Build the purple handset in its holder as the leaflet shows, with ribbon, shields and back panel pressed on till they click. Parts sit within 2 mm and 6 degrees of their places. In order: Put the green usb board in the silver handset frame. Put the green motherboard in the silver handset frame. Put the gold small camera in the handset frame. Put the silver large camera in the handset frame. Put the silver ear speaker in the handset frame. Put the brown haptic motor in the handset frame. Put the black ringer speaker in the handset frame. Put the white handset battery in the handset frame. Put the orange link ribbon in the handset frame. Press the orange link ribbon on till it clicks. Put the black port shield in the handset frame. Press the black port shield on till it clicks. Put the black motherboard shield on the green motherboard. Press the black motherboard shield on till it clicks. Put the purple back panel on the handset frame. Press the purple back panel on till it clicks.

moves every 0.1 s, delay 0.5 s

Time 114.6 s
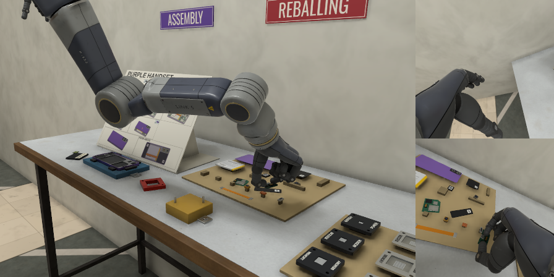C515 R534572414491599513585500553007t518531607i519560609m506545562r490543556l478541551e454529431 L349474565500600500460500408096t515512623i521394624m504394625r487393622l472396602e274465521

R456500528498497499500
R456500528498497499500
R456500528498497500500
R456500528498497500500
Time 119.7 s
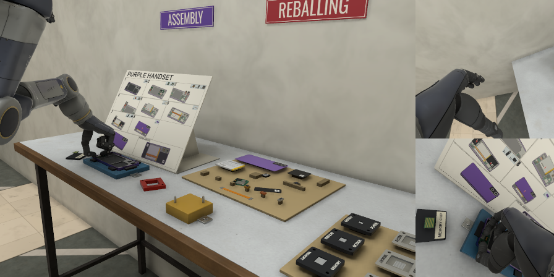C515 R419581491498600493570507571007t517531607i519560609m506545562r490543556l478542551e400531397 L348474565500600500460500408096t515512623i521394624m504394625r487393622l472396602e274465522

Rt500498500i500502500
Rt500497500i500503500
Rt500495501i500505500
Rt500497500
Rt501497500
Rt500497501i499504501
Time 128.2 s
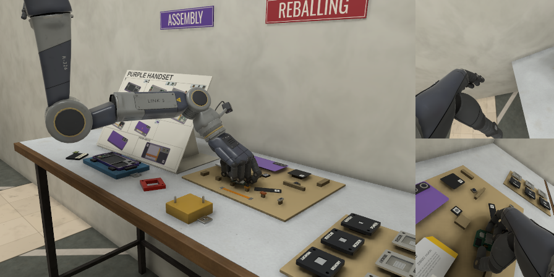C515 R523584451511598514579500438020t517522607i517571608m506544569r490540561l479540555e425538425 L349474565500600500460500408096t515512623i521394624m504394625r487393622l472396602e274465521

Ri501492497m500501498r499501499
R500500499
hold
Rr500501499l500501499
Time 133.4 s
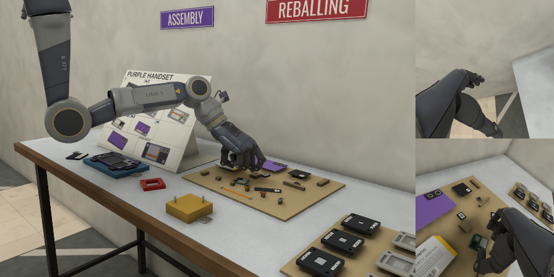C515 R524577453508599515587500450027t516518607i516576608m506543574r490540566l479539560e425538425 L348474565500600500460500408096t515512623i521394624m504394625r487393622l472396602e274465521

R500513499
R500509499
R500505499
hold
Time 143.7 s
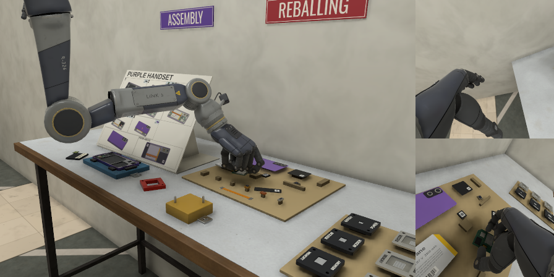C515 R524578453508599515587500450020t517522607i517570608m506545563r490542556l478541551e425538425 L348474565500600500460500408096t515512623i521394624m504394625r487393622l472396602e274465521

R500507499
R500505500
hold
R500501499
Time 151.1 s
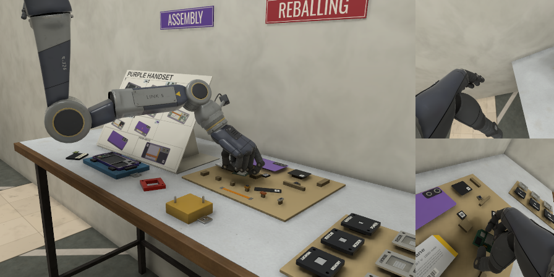C515 R524579453509599514586500450020t517522607i517570608m506545563r490542556l478541551e425538425 L348474565500600500460500408096t515512623i521394624m504394625r487393622l472396602e274465521

R500503499
hold
hold
hold
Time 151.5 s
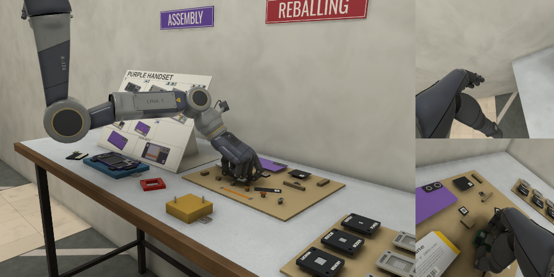C515 R524584453509599514586500450020t517522607i517570608m506545563r490542556l478541551e425538425 L349474565500600500460500408096t515512623i521394624m504394625r487393622l472396602e274465521

Rt500503499i501496498
Rt500499500i500499500
Rt500498500i500502500
Rt499497500i499503500
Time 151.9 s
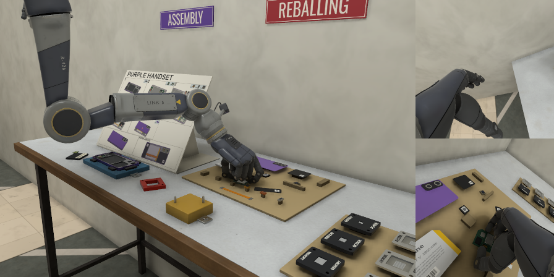C515 R524585453509599514586500450020t517522607i517570608m506545563r490542556l478541551e425538425 L348474565500600500460500408096t515512623i521394624m504394625r487393622l472396602e274465521

Rt499495500i499507500m500500501r500500501l500500501
Rt499497500m500499505r500500503l500499503
Ri500503499m500498507r500499504
Rm500498508r500498507l501498506
R500499499m500500506r500500504l501500504
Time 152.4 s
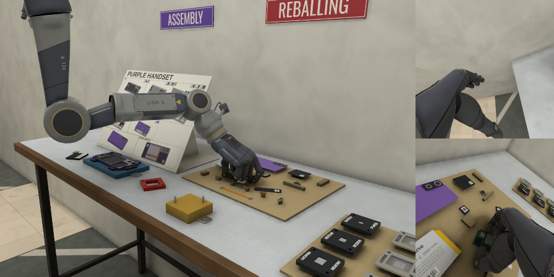C515 R524585453509599514586500450022t517521607i517570608m506545563r490542556l478541551e425538425 L349474565500600500460500408096t515512623i521394624m504394625r487393622l472396602e274465521

R500497499t500501500m500501504r500500504
R500495499r500500502l500500502
R499493499m500500502r500500502
R499492499m500500501r500500502e502501497
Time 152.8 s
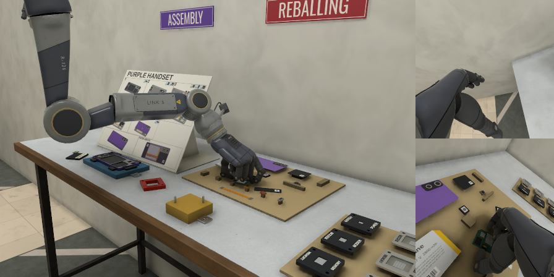C515 R524585453509599514586500450027t516517607i516576608m506543568r490541559l478540554e425538425 L348474565500600500460500408096t515512623i521394624m504394625r487393622l472396602e274465521

R500490499r500500502l501500501
R500491499r500499501
hold
R500499499
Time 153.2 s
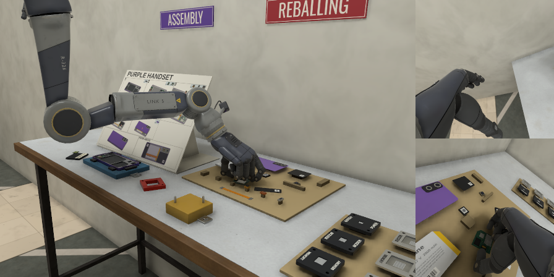C515 R524584453509599514586500450027t516518607i516576608m506544573r490541564l478540558e425538425 L349474565500600500460500408096t515512623i521394624m504394625r487393622l472396602e274465521

hold
hold
R500492499500501500500
R499486499501501500500
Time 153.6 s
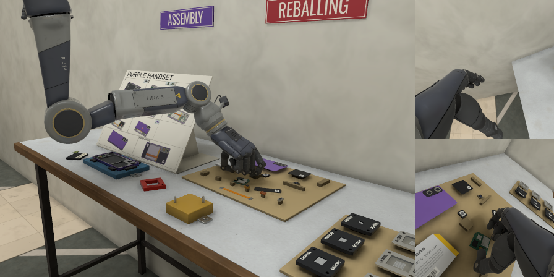C515 R524580453509599514586499450027t516518607i516576608m506544574r490540566l479539559e425538424 L349474565500600500460500408096t515512623i521394624m504394625r487393622l472396602e274465522

R499491500501501500500
R499500499
R500502499
hold
hold
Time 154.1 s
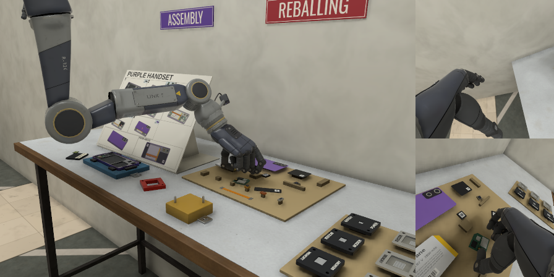C515 R524578453509599514586500449027t516518607i516576608m506544574r490540566l479539559e425538424 L349474565500600500460500408096t515512623i521394624m504394625r487393622l472396602e274465522

R500509499500499500500
R500517500
R500517500
R499513499
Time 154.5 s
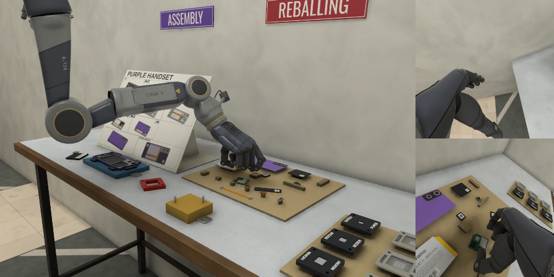C515 R524577453509598515586500448027t516518607i516576608m506544574r490540566l479539559e426538424 L348474565500600500460500408096t515512623i521394624m504394625r487393622l472396602e274465522

R499509499
R500505499
hold
hold
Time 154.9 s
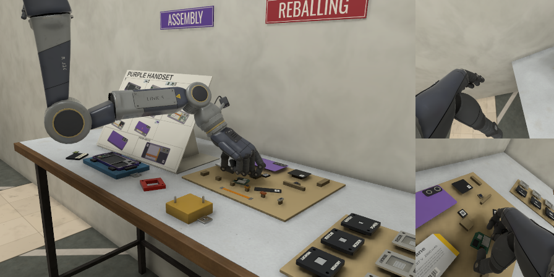C515 R524582453509599515586500449027t516518607i516576608m506544574r490540566l479539559e425538424 L348474565500600500460500408096t515512623i521394624m504394625r487393622l472396602e274465522

Rt501504500i500496500
Rt501505500i501495500
hold
Ri500495500
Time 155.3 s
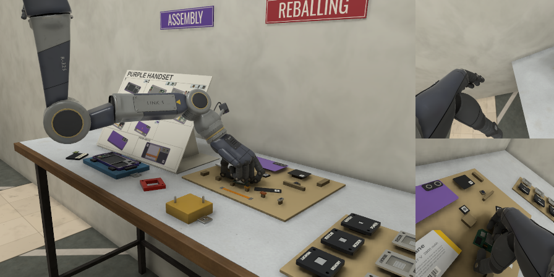C515 R524585453509598515586500449027t516518607i516576608m506544574r490540566l479539559e425538424 L348474565500600500460500408096t515512623i521394624m504394625r487393622l472396602e274465522

Ri500495500
Rt500499500i499500500
Rt499500499i500498499m500500499
Rt500503498i501497498m500500497r500500497l500500498
Rt500506498i501492497
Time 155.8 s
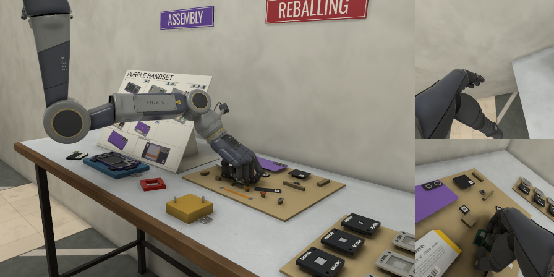C515 R524585453509598515586500449021t517522607i517572608m506544574r490540566l479539559e425538424 L348474565500600500460500408096t515512623i521394624m504394625r487393622l472396602e274465522

R500498499m500500497r500500497l501500497
R500497499i501492498m500500497r500500497
R500495499m500500497r500500497l501501498
R500493500m500500497l500500498
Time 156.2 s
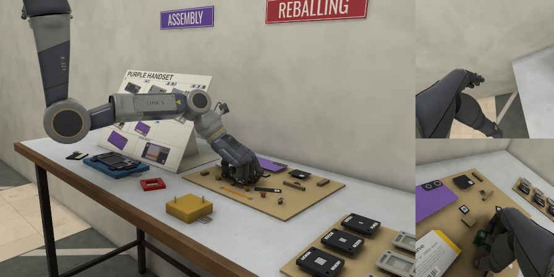C515 R524585453509598515586500449020t517522607i517570608m506544574r490540566l479539559e425538424 L348474565500600500460500408096t515512623i521394624m504394625r487393622l472396602e274465522

R500490500m500500497r500500497l500500498
R500489499
R499489499m500500497r500501497l500501498
R500490499
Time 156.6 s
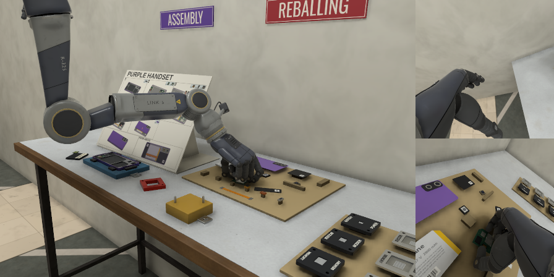C515 R524585453509599515586500449019t517522607i517569608m506544570r490540563l479539556e425538424 L348474565500600500460500408096t515512623i521394624m504394625r487393622l472396602e274465522

R500494499
Rm500501498r500501499l500501498
hold
hold
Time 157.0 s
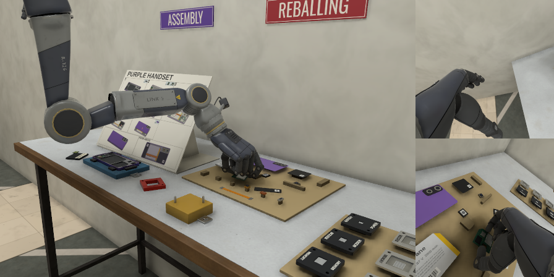C515 R524581453509598515586500449019t517522607i517570608m506544567r490540559l479540554e425538424 L349474565500600500460500408096t515512623i521394624m504394625r487393622l472396602e274465522

R500500500494499504500t499505498r500501499
R501501500488499507500
R501503500491500505500
R500506499
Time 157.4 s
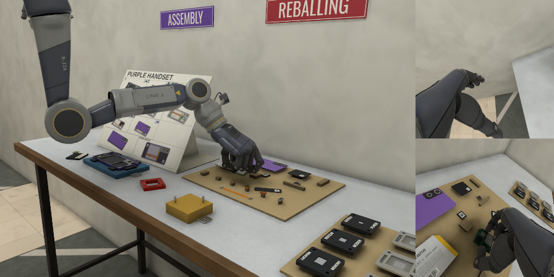C515 R524578453509598515586500449019t518522607i517570608m506544564r490541557l478541552e425538424 L348474565500600500460500408096t515512623i521394624m504394625r487393622l472396602e274465522

R500509499499500501500
R500511499
R500509500
R499507499
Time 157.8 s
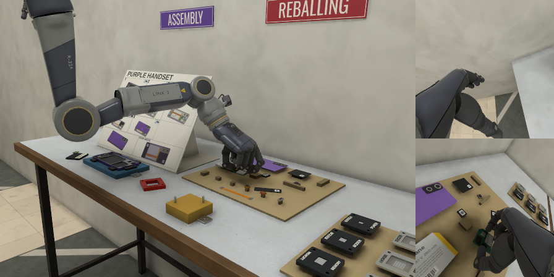C515 R524579453503600504587500450020t517522607i517570608m506545563r490542556l478542551e429538426 L348474565500600500460500408096t515512623i521394624m504394625r487393622l472396602e274465521

R500504499
R500503499
hold
hold
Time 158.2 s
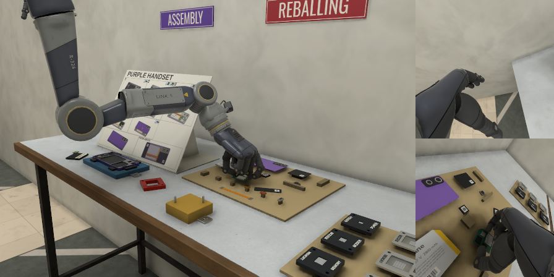C515 R524583453501600503586500450020t517522607i517570608m506545563r490542556l478542551e430538427 L348474565500600500460500408096t515512623i521394624m504394625r487393622l472396602e274465521

hold
Rt500503499i501496498
Rt500499500i500499500
Rt500498500i500502500
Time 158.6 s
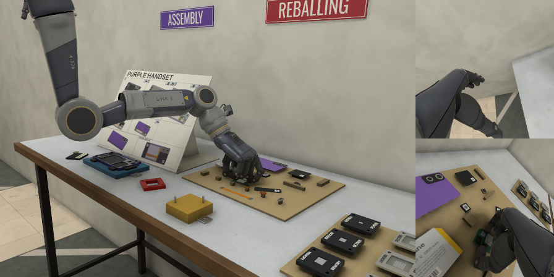C515 R524585453501600503586500450020t517522607i517570608m506545563r490542556l478542551e430538427 L349474565500600500460500408096t515512623i521394624m504394625r487393622l472396602e274465521

Rt499497500i499503500
Rt499496500i499505500
Ri499506500m500499503r500499502l500499501
Rm500500506l501498505
Rm500500506r500499506l500499504
R500499499i500502499m500500506r500499504l501498504
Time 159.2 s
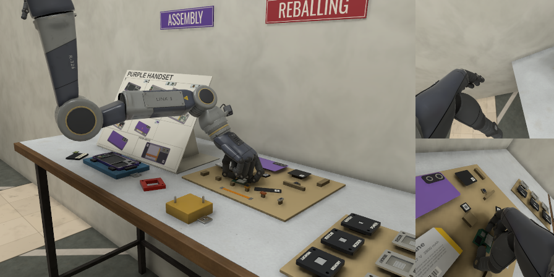C515 R524585453501600503586500450020t518522607i517569608m506545563r490542556l478542551e430538427 L349474565500600500460500408096t515512623i521394624m504394625r487393622l472396602e274465521

R500498499m500499505l500499504
R500495499i500500499m500499504r500500502l501499504
R500493499i500499500m500500503r500500502l500501503
R500491500l500500502
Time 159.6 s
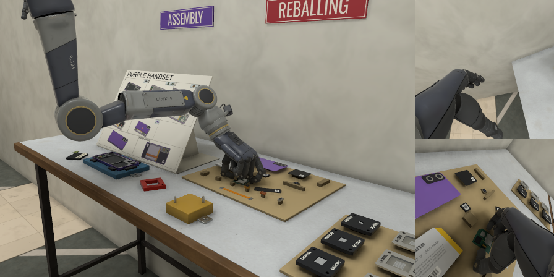C515 R524585453501600503586500450027t517518607i516576608m506544566r490541558l478540552e430538427 L348474565500600500460500408096t515512623i521394624m504394625r487393622l472396602e274465521

R500489500r500500502l500500501
R500491499r500500502
hold
hold
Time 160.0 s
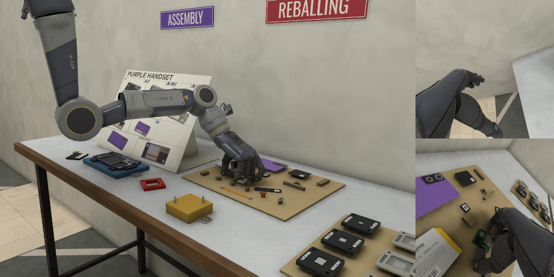C515 R524584453501600503586500450028t517518607i516577607m506544572r491540562l479539557e430538427 L349474565500600500460500408096t515512623i521394624m504394625r487393622l472396602e274465521

hold
R499494499503502498500
R498488497506504496500
R496489495508505495500
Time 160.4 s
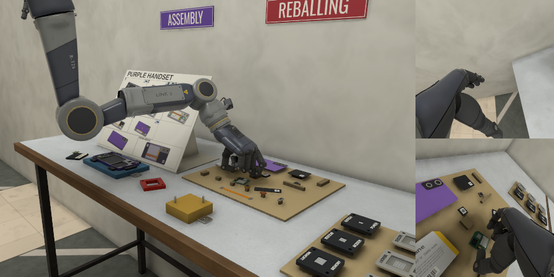C515 R524580453501600503586500450027t517518607i516576607m506544574r491540565l479539559e431538427 L348474565500600500460500408096t515512623i521394624m504394625r487393622l472396602e274465521

R495494494508505495500
R497500496505503497500
R499504498502501499500
hold
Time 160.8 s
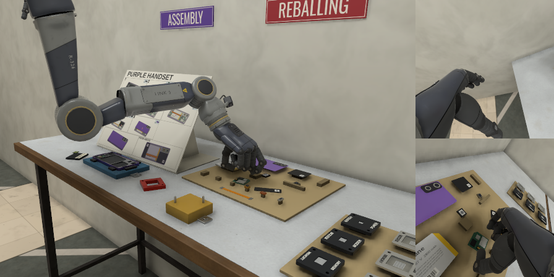C515 R524578453503600506585500448027t517518607i516576607m506544574r491540565l479539559e430538427 L349474565500600500460500408096t515512623i521394624m504394625r487393622l472396602e274465521

hold
hold
hold
R500508498
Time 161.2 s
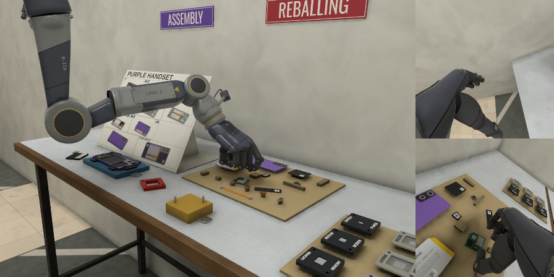C515 R522576452510598514582500443027t517518607i516576607m506544574r491540565l479539559e425538425 L348474565500600500460500408096t515512623i521394624m504394625r487393622l472396602e274465521

R500517499
R499518499
R499514499
R500508499
R500504499
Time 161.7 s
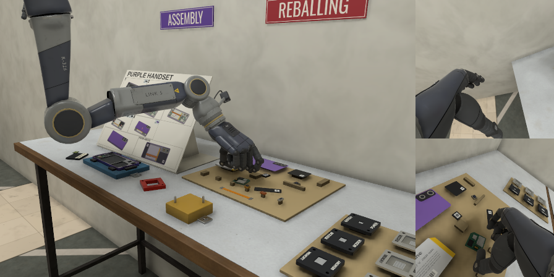C515 R523577452510598514582500443027t517518607i516576607m506544574r491540565l479539559e425538424 L349474565500600500460500408096t515512623i521394624m504394625r487393622l472396602e274465522

hold
hold
R500500499t500505499i500496500
Ri500495500
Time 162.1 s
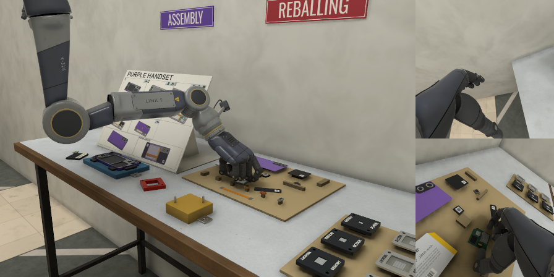C515 R522584452510598514582500443027t517518607i516576607m506544574r491540565l479539559e424538424 L349474565500600500460500408096t515512623i521394624m504394625r487393622l472396602e274465522

Rt500505500
Ri500495500
Ri500495500
Rt500497500i500499500
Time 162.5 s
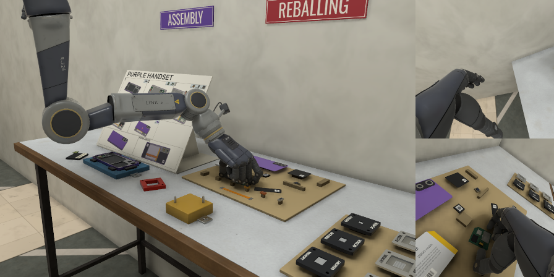C515 R522585452510598514582500443027t517518607i516576607m506544574r491540565l479539559e424538424 L348474565500600500460500408096t515512623i521394624m504394625r487393622l472396602e274465521

Rt500500499i500498499m500500499
Rt500503498i501497498m500500497r499500497l501500498
Rt500507499i501493498
R500498499t500506499m500500497l501500497
R500497499m500500497r500500497l501500497
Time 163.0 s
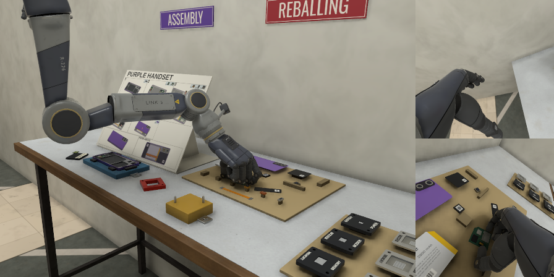C515 R523585451510598514582500443020t517522607i517571608m506544574r491540565l479539559e424538424 L348474565500600500460500408096t515512623i521394624m504394625r487393622l472396602e274465522

R500495499t500506498m500500497
R500493500m500500497r500500497l500500498
R500490500m500500497r500501497l500500498
R500489499
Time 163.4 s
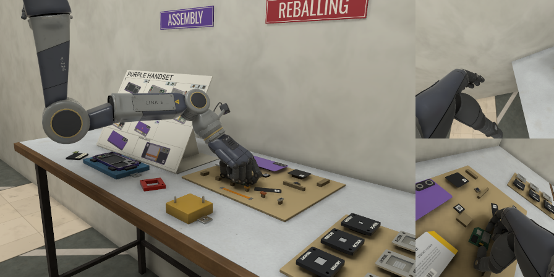C515 R523585452510598514582500443020t517522606i517570608m506544572r490540563l479539558e424538424 L349474565500600500460500408096t515512623i521394624m504394625r487393622l472396602e274465522

R500489499m500500497r500501497l500501498
R500490499
R499494499m500500497r500501498l500501498
hold
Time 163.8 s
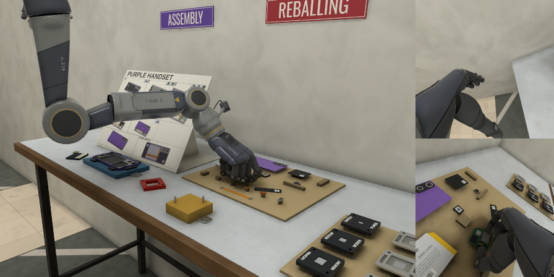C515 R523583452510598514582500443020t517522607i517570608m506544568r490540560l479539555e424538424 L349474565500600500460500408096t515512623i521394624m504394625r487393622l472396602e274465522

hold
R491488498m500501499r500502499l500501499
R480476496499501500500
R466477493498502499500
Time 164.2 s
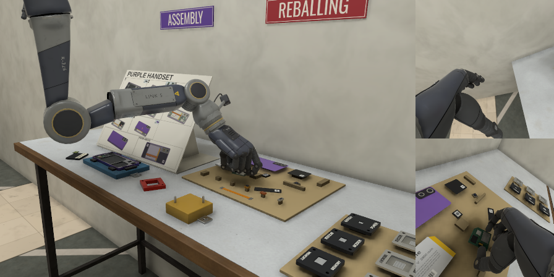C515 R523579452510598514582500443020t517522607i517570608m506544565r490541558l479540553e425538424 L348474565500600500460500408096t515512623i521394624m504394625r487393622l472396602e274465522

R455485492498503500500
R449492497498503500500
R448497504498503500500
R449500511498503500500
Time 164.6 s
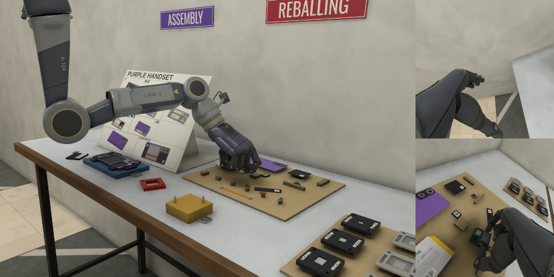C515 R521576451510598514582500443020t517522607i517570608m506544563r490542556l478540551e424538424 L349474565500600500460500408096t515512623i521394624m504394625r487393622l472396602e274465521

R450501515498503501500
R450501517498503501500e490496487
R450501518498503500500
R450500519498503500500
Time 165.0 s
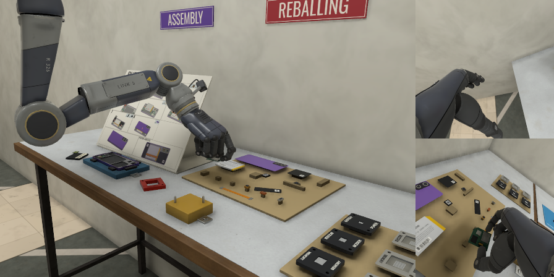C515 R503569449511599511580498440020t517522607i517570608m506545563r490543556l478541551e411538417 L348474565500600500460500408096t515512623i521394624m504394625r487393622l472396602e274465522

R449500519498502501500
R450501519498503501500
R453501518499503501500
R464503513499502501500e512503508
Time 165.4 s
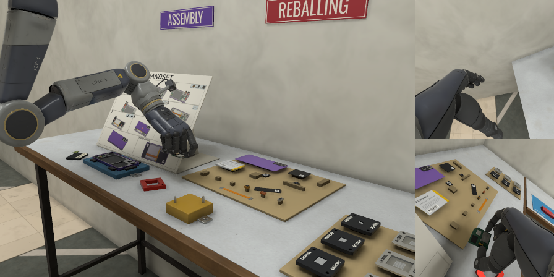C515 R481569455512599508577496437020t517522607i517570608m506545563r490543556l478541551e404536409 L348474565500600500460500408096t515512623i521394624m504394625r487393622l472396602e274465522

R475505508499501501500e499501509
R481506507499501501500e488500509
R482506506499501501500e484499510
R482507507500501500500e484498509
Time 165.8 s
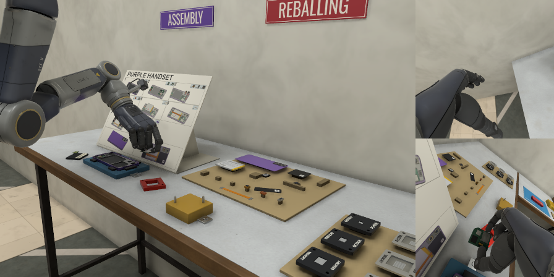C515 R459569464512599504574494434020t517522607i517570608m506545563r490543556l478541551e407536407 L348474565500600500460500408096t515512623i521394624m504394625r487393622l472396602e274465522

R481514507500501500500e482497508
R484519505499501500500e481496507
R492515503e484496505
R498507500e490497502
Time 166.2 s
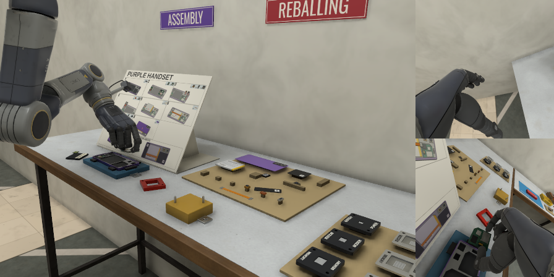C515 R446570469512599502573493432020t517522607i517570608m506545563r490543556l478541551e407537410 L348474565500600500460500408096t515512623i521394624m504394625r487393622l472396602e274465522

R500502499
hold
hold
hold
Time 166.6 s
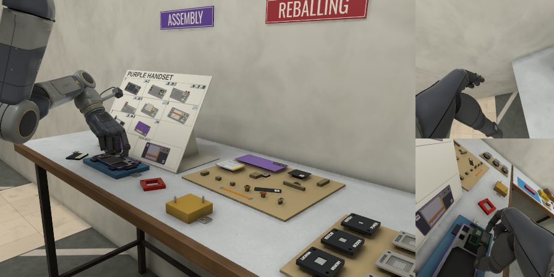C515 R439575471512599501572492431020t517522607i517570608m506545563r490543556l478541551e399535414 L348474565500600500460500408096t515512623i521394624m504394625r487393622l472396602e274465522

hold
hold
R501500498
hold
hold
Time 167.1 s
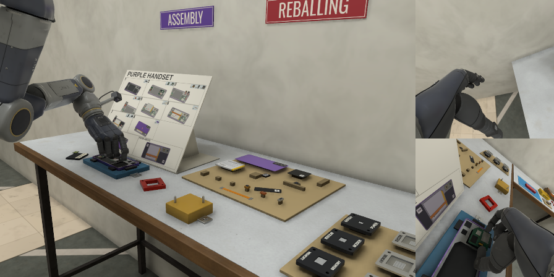C515 R437578472512599500572492431020t517522607i517570608m506545563r490543556l478541551e396535414 L348474565500600500460500408096t515512623i521394624m504394625r487393622l472396602e274465522

R501504498502500500500e494498498
R501507496503500499500e489496496
R501507496e490496498
R500505498e492497501
Re492497503
R501500500e492497504
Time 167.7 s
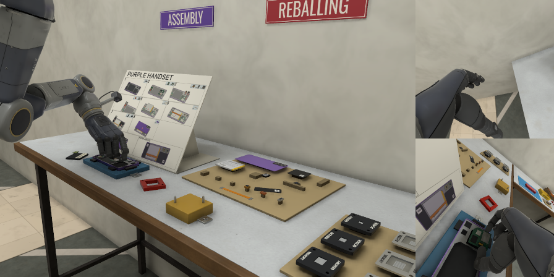C515 R437578472512599501572492431020t517522607i517570608m506545563r490543556l478541551e396535414 L348474565500600500460500408096t515512623i521394624m504394625r487393622l472396602e274465522

R501500501e493498505
R500500503e494498506
Re493497505
hold
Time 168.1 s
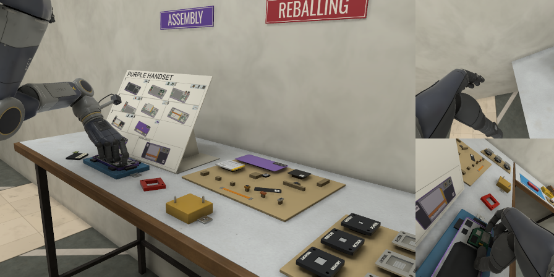C515 R438581471513599503572493431020t517522607i517570608m506545563r490543556l478541551e392533413 L348474565500600500460500408096t515512623i521394624m504394625r487393622l472396602e274465522

R501501499502500501500e491496502
R501501499503500502500e489495501
R502500499503500503500e493497500
R502500499503500503500
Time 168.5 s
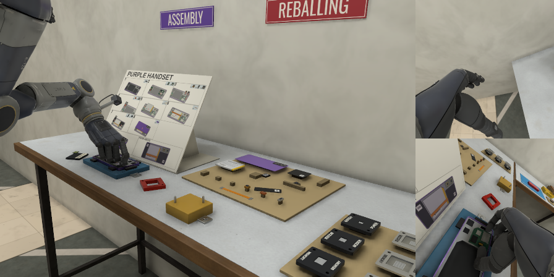C515 R438581472513599503572493431020t517522607i517570608m506545563r490543556l478541551e389532415 L348474565500600500460500408096t515512623i521394624m504394625r487393622l472396602e274465522

R502500499502500502500
hold
Rt500506498i501492497l500501500
hold
